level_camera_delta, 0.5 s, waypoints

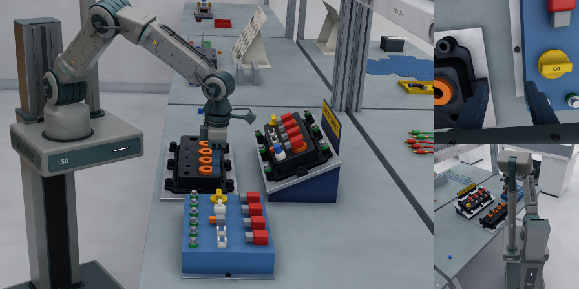R 17 649 1529, -1 100 1, 2 1 -100, 44. Base. Camera 780, 1 36 93, 100 -3 0

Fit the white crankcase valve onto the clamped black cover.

R513509362499499500500 B500500500
